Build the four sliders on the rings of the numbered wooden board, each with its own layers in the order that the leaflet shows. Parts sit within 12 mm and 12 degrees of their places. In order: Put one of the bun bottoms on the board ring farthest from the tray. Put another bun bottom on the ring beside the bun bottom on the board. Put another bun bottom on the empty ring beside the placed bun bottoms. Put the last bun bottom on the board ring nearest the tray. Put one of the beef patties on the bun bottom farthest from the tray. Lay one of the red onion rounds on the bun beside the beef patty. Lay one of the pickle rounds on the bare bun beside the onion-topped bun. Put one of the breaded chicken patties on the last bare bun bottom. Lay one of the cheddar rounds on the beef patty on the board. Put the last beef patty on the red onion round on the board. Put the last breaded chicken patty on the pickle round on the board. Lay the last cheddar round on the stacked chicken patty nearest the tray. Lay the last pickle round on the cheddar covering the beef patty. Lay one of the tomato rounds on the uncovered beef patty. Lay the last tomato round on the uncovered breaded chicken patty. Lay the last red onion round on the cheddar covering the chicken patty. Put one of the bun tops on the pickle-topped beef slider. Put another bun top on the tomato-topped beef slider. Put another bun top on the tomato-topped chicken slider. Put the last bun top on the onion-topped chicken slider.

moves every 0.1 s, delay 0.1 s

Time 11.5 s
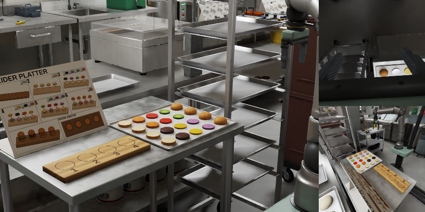C519 R621607679500600500428500431110e622554589

hold
R499500501
R494502503501500502500
R484505507503500504500
R473507511504500507500
R463509515505501510500
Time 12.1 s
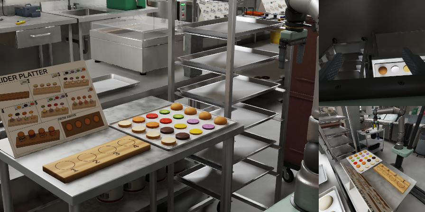C519 R618608681497600502428499431110e622554589

R453510518507502513500
R441509519507503516500
R431508518507504519500
R423507517506506522500
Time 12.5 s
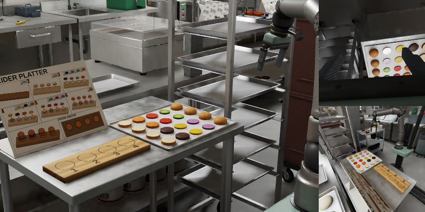C519 R597612688478597511427491432110e621555592

R417503514505509525500
R413500511503512527500
R411497507500514529500
R413494503496517530500
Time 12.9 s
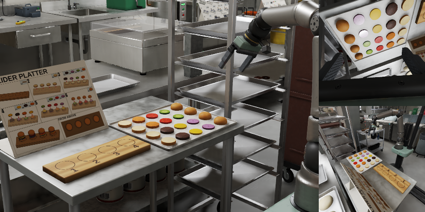C519 R561614695448583522425469441110e619556596

R419494500492520530500
R425495496488522530500
R433499493484525528500
R444506490480527525500
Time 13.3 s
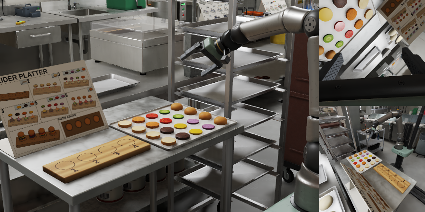C519 R525612695425557533434432469110e616557601

R454513488476528523500
R464520489472531521500
R475525491469532519500e493507517
R485527493467532518500e495508519
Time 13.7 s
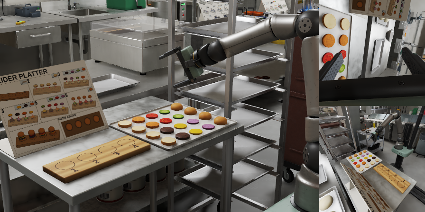C519 R504618690425546548460411522110e611559605

R494528496466532516500e494508518
R495529492466530515500e493508516
R498531489467528512500
R499532485468527509500
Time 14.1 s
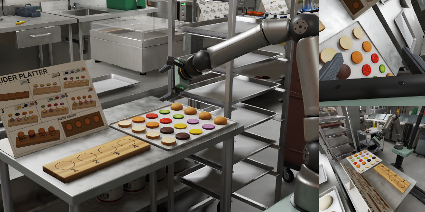C519 R500630687438556556506433574110e609563613

R500532481470525507500
R503529479473523505500
R506523480475522503500
R508517483478520500500
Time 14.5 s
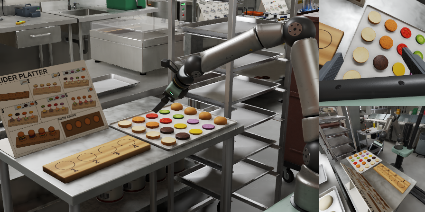C519 R500644679451573547544473586110e606566619

R510510488483517499500
R511506491487515498500
R510502494490512498500
R506501496493508499500
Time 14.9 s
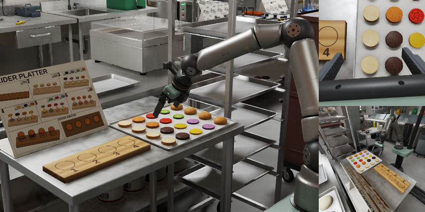C519 R505649673464585537567496575110e605567621

R504501498496504499500
hold
hold
hold
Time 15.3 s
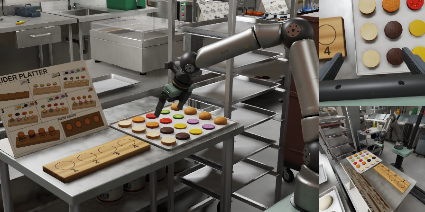C519 R507650672468588534572500569110e605567621

R499512499500497500460
R499525497500495500460
R499535496500494500461
R499537494500493500500
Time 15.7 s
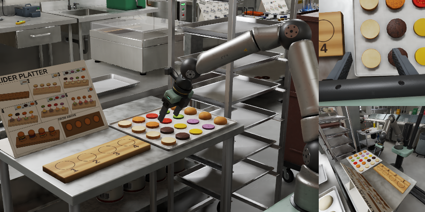C519 R506657671466588532569500573067e604569623

R499534495500493500500
R499526497500495500500
R499514498
hold
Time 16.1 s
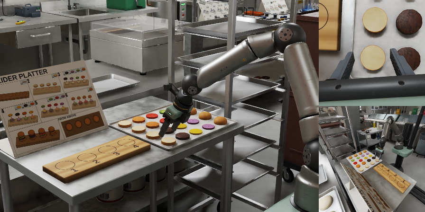C519 R506670670464589529562500578067e602573628

hold
hold
R501510501
R501520501
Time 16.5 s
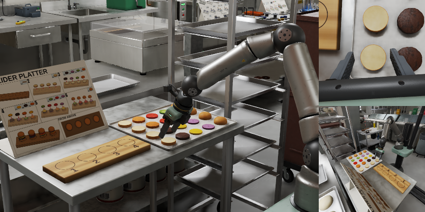C519 R506671669463588529562500578067e601573628

R500519501
R500513500
hold
hold
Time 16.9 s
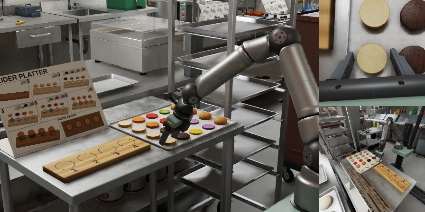C519 R506678670464588529562500578067e598575630

R500500500
hold
R500500500500499500485
hold
hold
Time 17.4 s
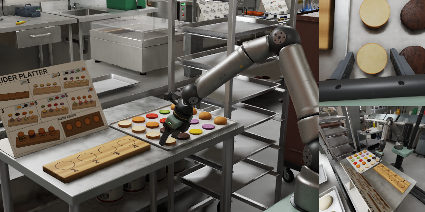C519 R506679670463588529562500579067e598575630

hold
R500498500
R500487500
R500477500
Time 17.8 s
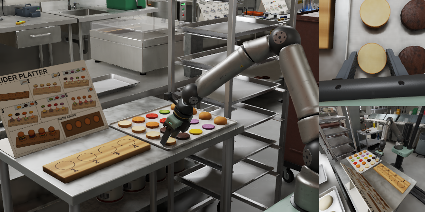C519 R506678670463588529561500579053e599575630

R500482500
hold
hold
hold
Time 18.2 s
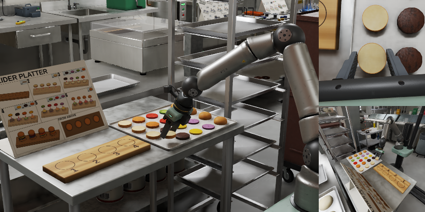C519 R506672670463588529561500579052e601573629

R492500494
R481499487
R471499481
R465499478500499500500
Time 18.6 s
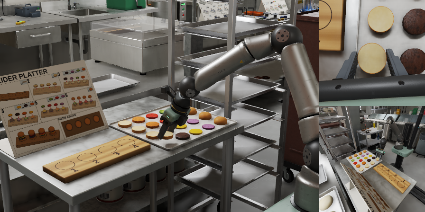C519 R502671667463588529561500579052e598574628

R460499474
R457499472500498501500
R456498472
R457498473500498500500
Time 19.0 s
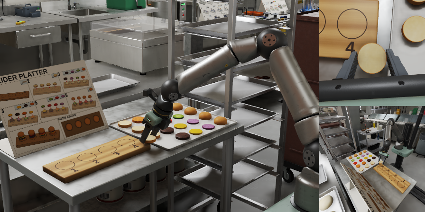C519 R485671656462588528560500580052e586577627

R457499472500498500500
R456499472501498500500
R456499472501498500500
R457499472500498501500
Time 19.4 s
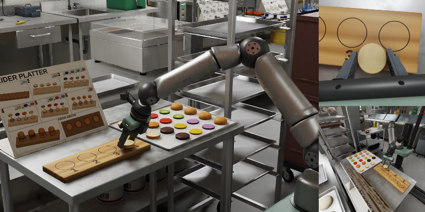C519 R465670644462588527558500582052e571584624

R457498472500498501500
R456498472500497500500
R456499472
R457499473500498501500
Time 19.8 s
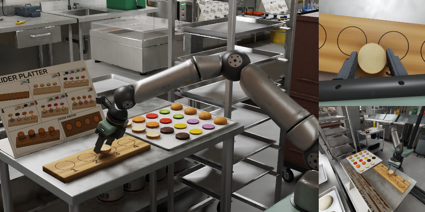C519 R446670631461589526555500584052e556594619

R457498472
R458499473500499501500
R463504476
R470508481501499500500
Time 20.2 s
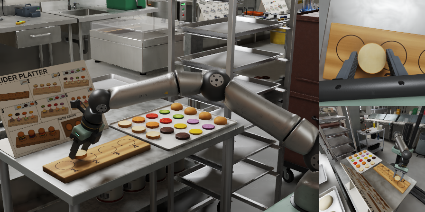C519 R427669619460589524553500585052e540608608

R481510489
R492510495
R498505500500500501500
hold
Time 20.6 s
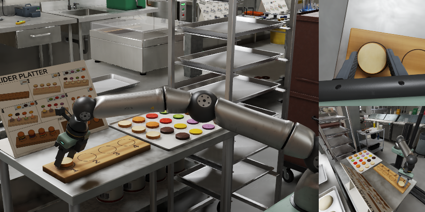C519 R418674614461589525552499585052e532619599

hold
hold
R500500500500500500514
hold
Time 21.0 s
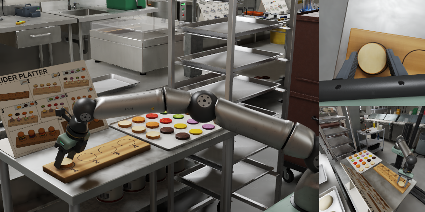C519 R418674614460588525552500585055e532619600

R500500500
hold
R500498500
R501489501
R504480504
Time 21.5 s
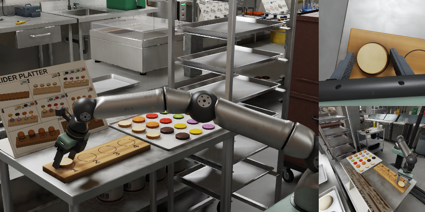C519 R418673614460588525552500585066e532619599

R513477512500501500500
R522480522499501499500
R530488530499502499500
R535498534499503499500
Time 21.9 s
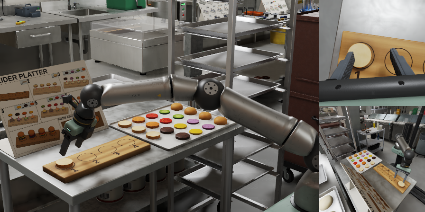C519 R425664621461589525553500585066e537611605

R537502535499504498500
R536503536498504498500
R536504536498504498500
R537503536499504498500
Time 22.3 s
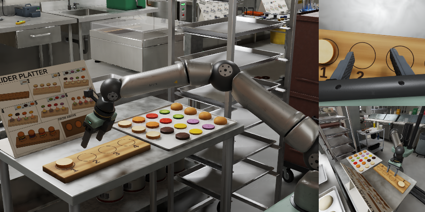C519 R441665636464590525558500581066e550600618

R537503535499504497500
R536503536498505497500
R537504536498505498500
R537504536498505498500
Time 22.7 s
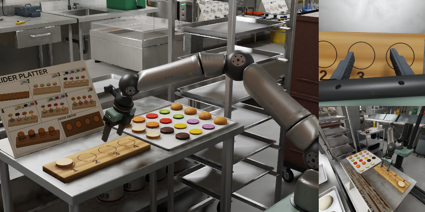C519 R458666652469591526564500577066e562594627

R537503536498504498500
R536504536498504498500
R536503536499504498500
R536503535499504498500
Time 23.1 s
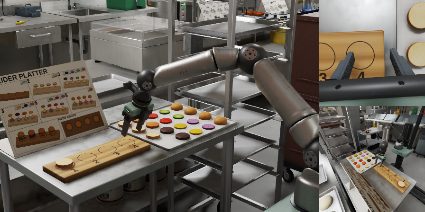C519 R474668668473593525569500573066e574590634

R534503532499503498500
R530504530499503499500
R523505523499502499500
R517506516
